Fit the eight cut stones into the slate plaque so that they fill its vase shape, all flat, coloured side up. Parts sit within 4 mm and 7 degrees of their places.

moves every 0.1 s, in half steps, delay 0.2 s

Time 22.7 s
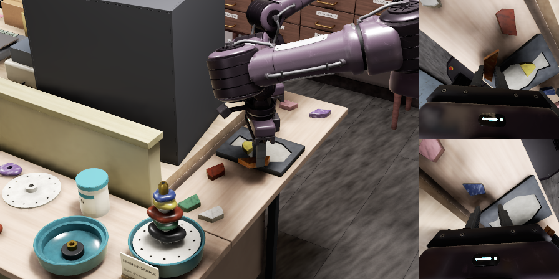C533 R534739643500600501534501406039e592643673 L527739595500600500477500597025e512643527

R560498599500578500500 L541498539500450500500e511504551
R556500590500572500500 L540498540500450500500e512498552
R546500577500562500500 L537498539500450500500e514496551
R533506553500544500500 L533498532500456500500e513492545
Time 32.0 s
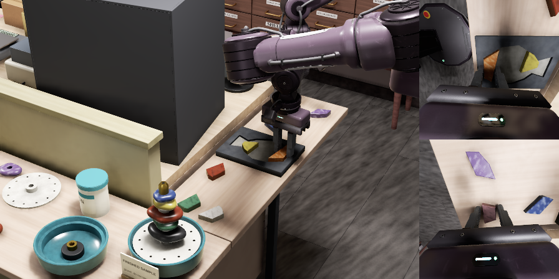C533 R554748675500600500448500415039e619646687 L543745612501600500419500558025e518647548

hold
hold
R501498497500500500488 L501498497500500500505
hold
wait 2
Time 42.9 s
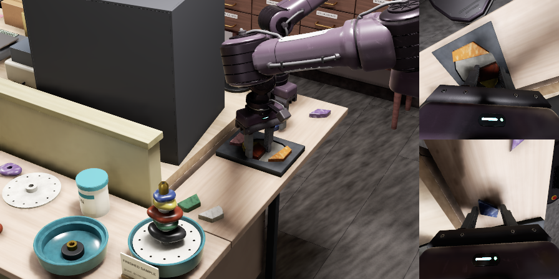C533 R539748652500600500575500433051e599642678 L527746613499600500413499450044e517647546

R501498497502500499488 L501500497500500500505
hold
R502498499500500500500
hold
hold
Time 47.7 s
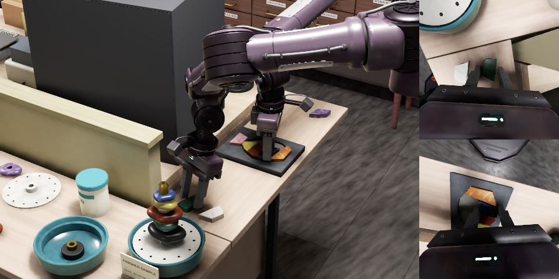C533 R534744610500600500478501402042e581648658 L486748566481597484434500576040e510633521

R503502501
R503500501 L503498501
hold
hold
hold
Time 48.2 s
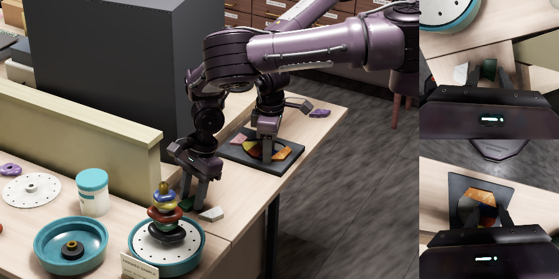C533 R534746610500600500478501402042e581649658 L486748565481597484434500576040e510633521

R503498501500500500505 L503498501500500500488
hold
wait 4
R503496501 L503494501
R503492501 L503490501500500500497
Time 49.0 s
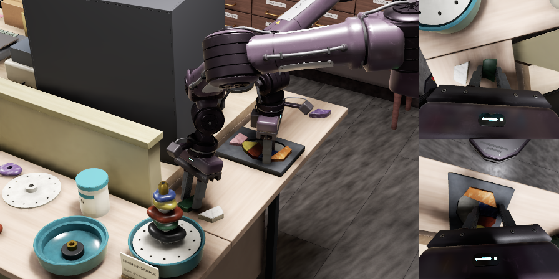C533 R534746610500600501478501402047e581649658 L486748566481597484434500576031e510633521

R504482503 L503478501500502500500
R507470508 L505466504500506500500
R516470521500496500491 L511460512500518500500
R531478540500492500500 L520462524500534500500
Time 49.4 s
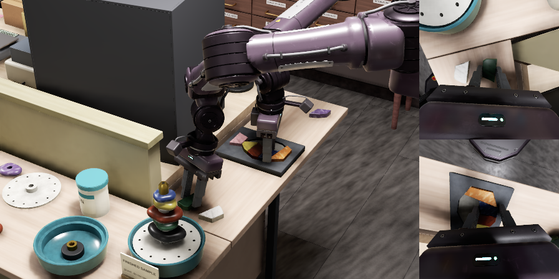C533 R534744610500600501478501402047e581648658 L486746566481597484435500576030e509632520

R545488562500490500500 L528472535498550501500
R556496579500486500500e554480566 L535484547498564501500e499480519
R563500587500484500500 L537494553500570500500e498482522
R562498589500484500500 L538498554500572500500e498496513
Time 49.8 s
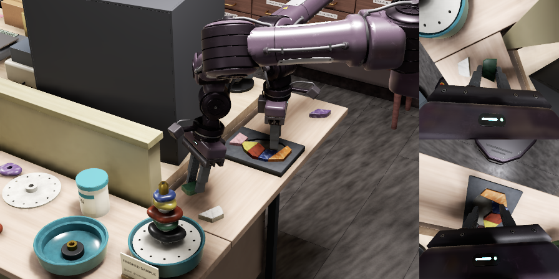C533 R539739618500600501483501401047e588645667 L489739570478597489456500590030e509627519

R562498589500484500500 L542498552500574500500e498508505
R563500587500484500500 L541498551502574499500
R563500587499484498500 L541498551502574499500
R562498589500484500500 L542498552500574500500
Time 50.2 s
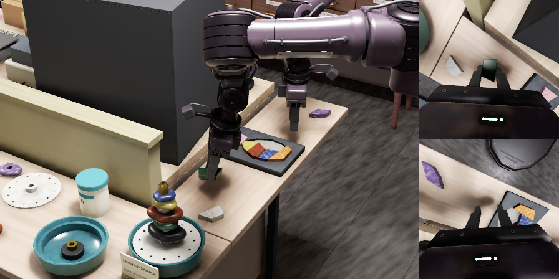C533 R551739635500600501494501400038e604640682 L497738581475597500502501600030e509626522

R559500584500486500500 L544498551500574500500e500508513
R554500575500486500500 L543498550501574502500e501506515
R541502555500490500500 L542498548501574502500
R526508536500494500500 L543498550500574500500
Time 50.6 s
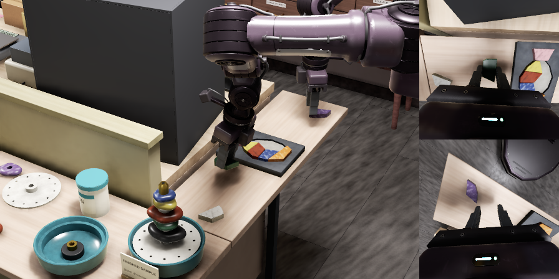C533 R565739655500600500506500400038e623636690 L506738592480597513556500583030e509625525

R514514517502496499500e507502501 L542498548502574499500e503508526
R506518506e490502499 L543498547502574499500e505512527
R501516497 L543500545500574500500
R501510497 L543498545500574500500e509508543
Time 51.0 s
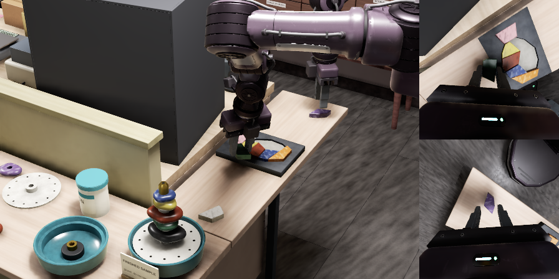C533 R573741666500600500513500401038e632635692 L516738605492597523594500533030e510625531

L544496544500572500500e510512544
R501500497 L546498543500572500500e516500555
L540498540502568499500
L531498533502556499500
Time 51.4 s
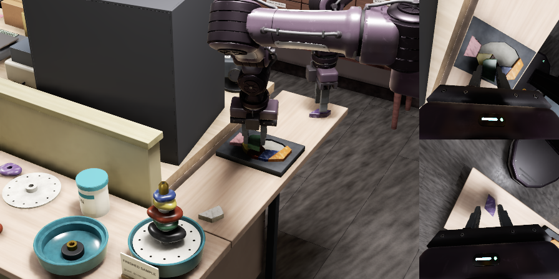C533 R573744666500600500514500401038e631635692 L526738616505597524598500478030e512626540

L523498522501540502500
L514500509501522502500
L505504502500510500500
L502508499
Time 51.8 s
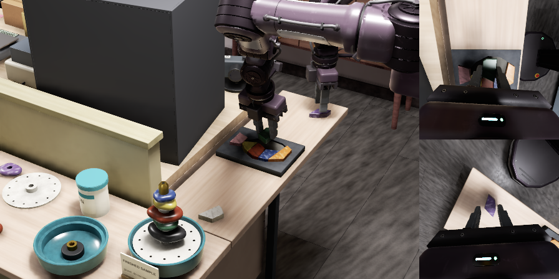C533 R573744666500600500513500401038e631636692 L533739624515597519579500439030e515625551

L502508499
L501506497
L501502497
hold
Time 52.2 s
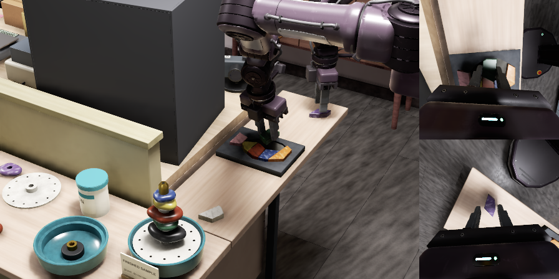C533 R573744666500600500514500401038e630636692 L534740624516597519577500436030e516626552

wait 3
R501498497
R500498496 L500500496
L499500494
R500498496
hold
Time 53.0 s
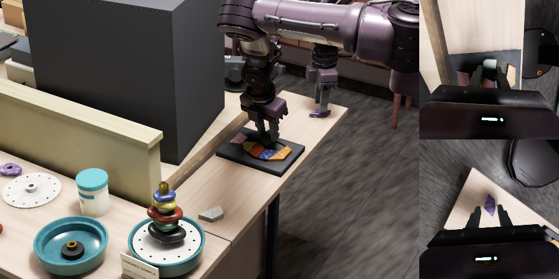C533 R573744666500600500513500401038e630636692 L534741624516597519577500436030e516626552

hold
R501502497
R501506497 L501500497500502500500
R501510497 L503506496
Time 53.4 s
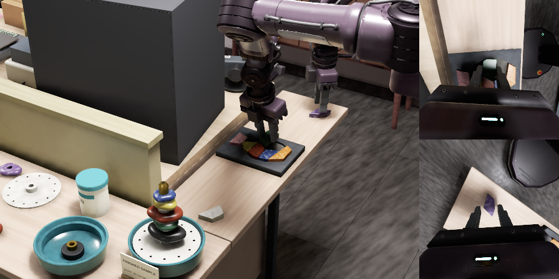C533 R573744666500600500514500401038e630636692 L534741624516597519577500436030e516626552

R499514498 L503510496
R499512498 L501510497
R501508497 L501510497
L501510497
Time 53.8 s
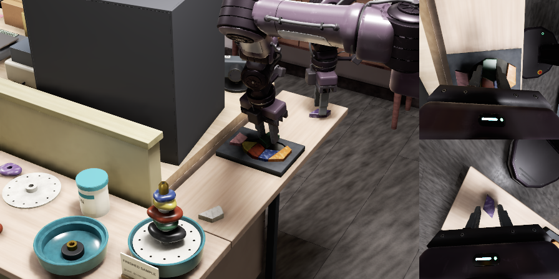C533 R572746666500600500514500401038e629637691 L534742624516597518576500435030e516627552

L501510497
L501506497
L501502497
hold
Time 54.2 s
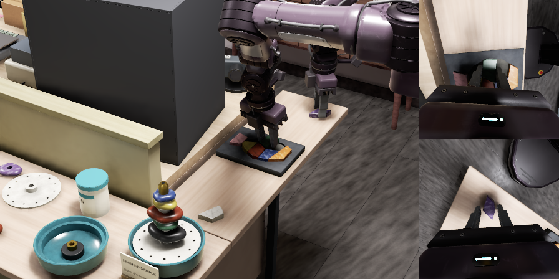C533 R572748666500600500514500401038e629638691 L534745624516597518576500435030e517629553

hold
hold
R502498499500500500488 L501500497502502499505
hold
L501500497500500500500
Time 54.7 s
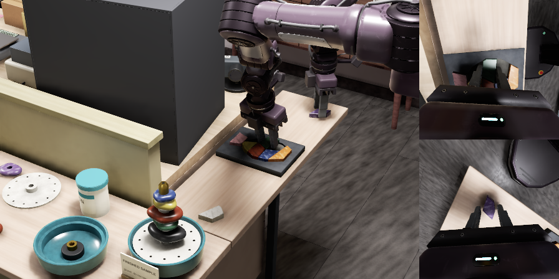C533 R572748666500600500514500401038e629638691 L534746624516597518576500435030e517629553

hold
hold
hold
R501496497 L501494497
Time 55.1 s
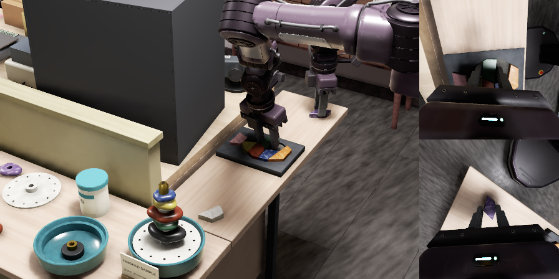C533 R573748666500600500514500401028e629637691 L534746624516597518576500435035e517629553

R501490497500500500497 L501490497
R498478496500498500500 L500482496
R497466495500494500500 L497470490
R493460490500484500500 L488468473499502503504
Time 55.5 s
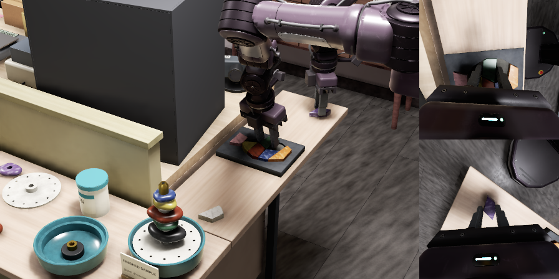C533 R572746666500600500514500401028e629637691 L534745624516597519576500435035e517629553

R484462483500468500500 L476476447496506505500
R476474477500450500500 L464488421494508506500e479488448
R470486470500436500500 L453496405492510507500e476494434
R466494466500430500500 L448500394492512507500e479502423
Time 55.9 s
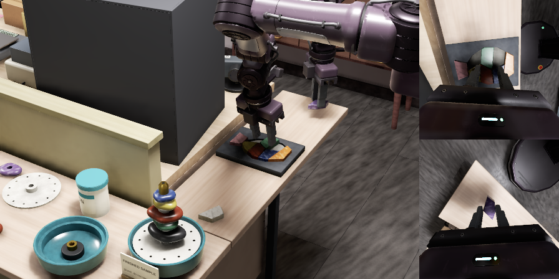C533 R570739664500600500532500405028e629634692 L530739616514598516574500432039e514623548

R464498467500428500500 L448500392493512508500e483508414
R465498469500426500500 L447500390491510509500e488500418
R467498468501426502500 L447500390491510509500e496502420
R467498468501428502500e449490482 L448498392491512509500e498500421
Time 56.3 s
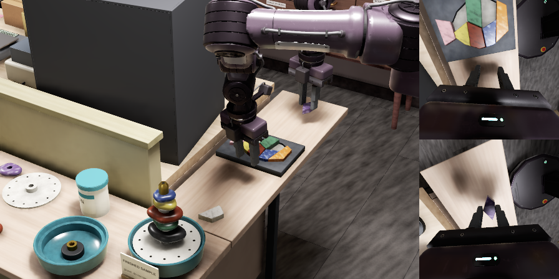C533 R562738657500600500576499435028e619633690 L518739593510599510568501427039e510623530

R467498468500428500500e445488478 L449498393493512508500e504502423
R465498469500426500500e448490476 L449500398493510508500e512502425
R467498468500426500500e450492475 L454502407493510508500e508500439
R465498469501426502500e451490472 L467502429494508506500e509502459
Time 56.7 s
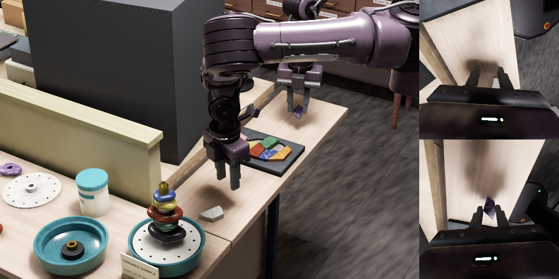C533 R554738650500600500599500486028e608631686 L506739569504600504561501421039e510623511

R467498468500426500500 L481508456496504505500e505514472
R466498471500428500500e471496479 L490514478e504520486
R466498471498428501500e458488468 L498518492
R468500470500426500500e451478460 L500514500
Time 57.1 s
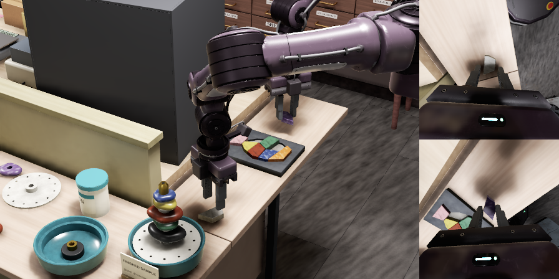C533 R546738643500600500591500541028e598629680 L499741556500600500557500418039e512624499

R467498468501426502500 L503510501
R468498470500428500500 L503504501500502500500
R468498470500426500500
R468498470500426500500
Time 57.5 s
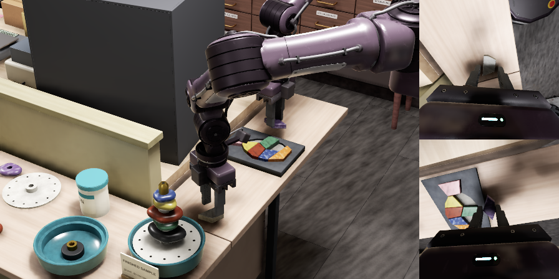C533 R538738636500600500555500583028e588625673 L499744555500600500557500418039e512626500

R468498470498428501500
R470498473498434501500
R475498479501444502500
R483498484501460502500
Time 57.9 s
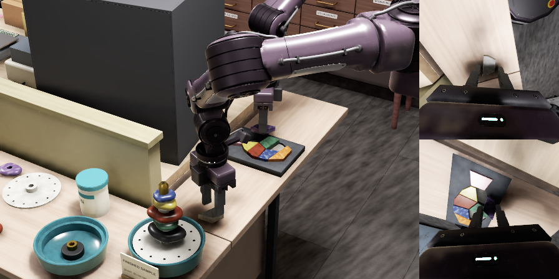C533 R530738630501600500503500600028e580623664 L499744555500600500557500418039e512626500

R493500490500478500500
R498504496500490500500
R502508499
R503508501
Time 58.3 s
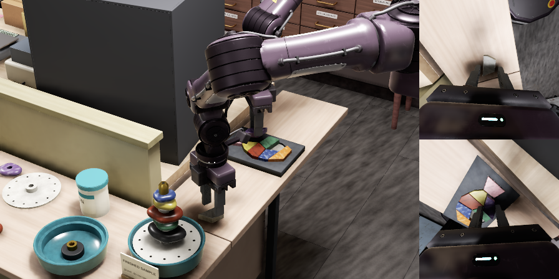C533 R526738627500600500477500597028e576622658 L499744555500600500557500418039e512626500

R503504501
hold
hold
hold
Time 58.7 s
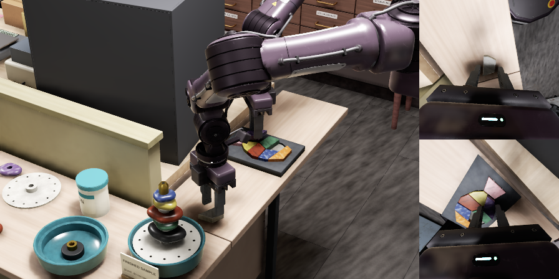C533 R526740627500600500476500597028e576623657 L499744555500600500557500418039e512626500

R503500501
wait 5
R505498502 L504498503
hold
R504498503
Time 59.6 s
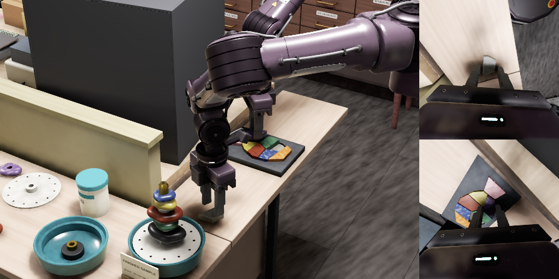C533 R526740627500600500476500597028e576623657 L499744555500600500557500418039e512626500

hold
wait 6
L503500501
R503500501 L503504501
R504504500 L504512498500498500500
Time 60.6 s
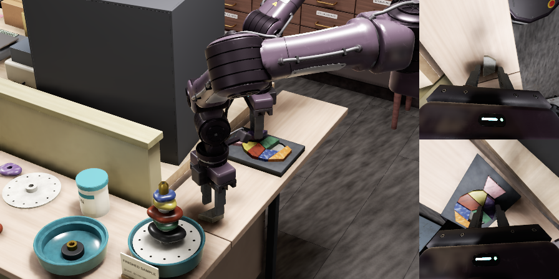C533 R527740627500600500476500597028e576623658 L499744556500600500557500418039e512626500

R504508500498502501500 L504516498
R503508501e499518503 L503514501
R504508503e499522503 L501506502
R503508501 L503502501
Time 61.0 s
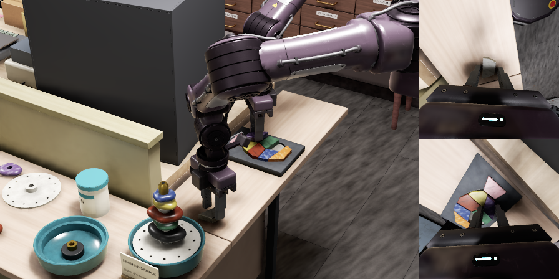C533 R527742627500600500477500597028e576624658 L499747555500600500557500418039e512627501

R503506501
R504504500
R503502501
hold
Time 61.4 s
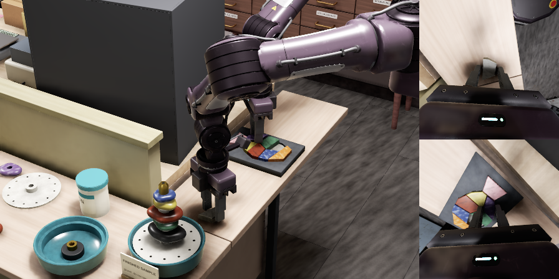C533 R527743627500600500477500597028e577627658 L499748556500600500557500418039e512628501

hold
hold
R503498501500500500505 L502498499500500500488
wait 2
L503498501
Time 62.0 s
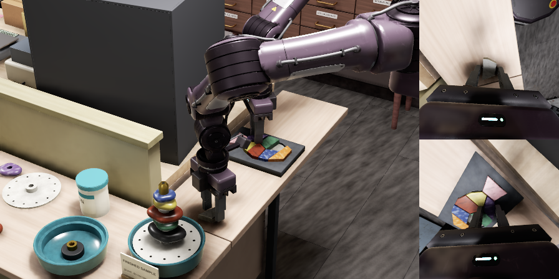C533 R527744627500600500477500597028e576627658 L499748556500600500557500418039e512628501

hold
hold
R504496500 L503494501
R504490500 L503490501500500500497
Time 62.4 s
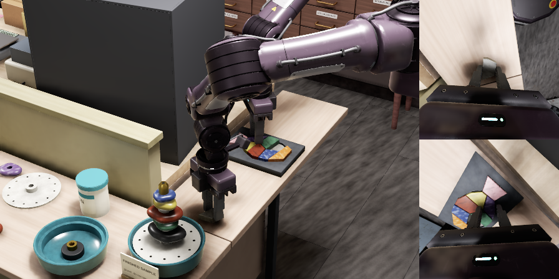C533 R527744627500600500477500597033e576627658 L499748555500600500557500418030e512628501

R504476503 L504478503501500502497
R507460505 L507466508
R523450513500500500540 L516460521498498501500
R540448524500500500540 L529462541498494501500
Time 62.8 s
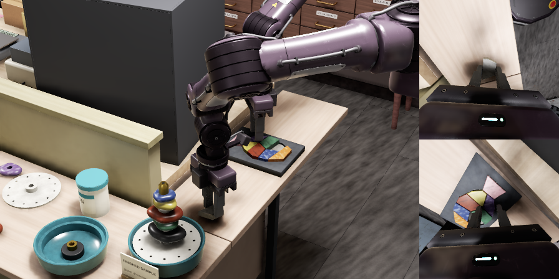C533 R527741627500600500477500597033e577625659 L499746556500600501557500418030e512627500

R558448539500500500540 L540472562500492500500
R572448550500500500540 L551486577500492500500
R580452555500500500540 L557494585500492500500
R581456554500500500540 L559496589500490500500
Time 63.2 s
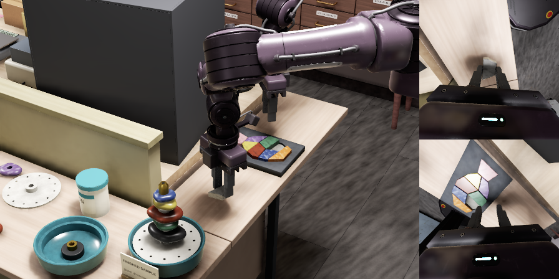C533 R537729633500600500477500597036e584617668 L506738566500600500561500421030e511625504

R583468553502500499540 L558498587500490500500
R583484553501500497538e582508551 L556498588500490500500
R577494550e589530552 L556500588500490500500
R569498544e590536545 L556498588502490499500
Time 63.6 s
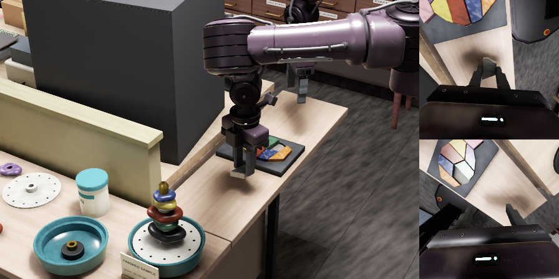C533 R554721645500600500477499597083e601609681 L519738586500600500566500425030e509628521

R556500536e570528528 L558498587502490499500
R536500521 L557498585500490500500
R516498509 L551498577500492500500
L540498562501492502500
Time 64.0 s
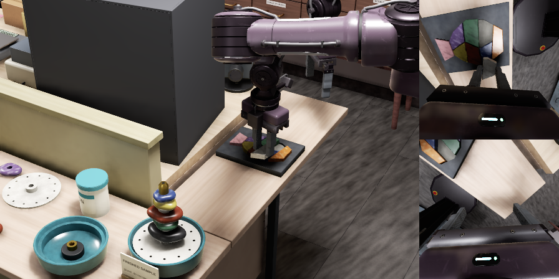C533 R568721654500600500477500597110e621616690 L531738605500600500572500431030e512633540

L531500545503494501500
R500498496 L518502525
L507504508
L502506499500500500500
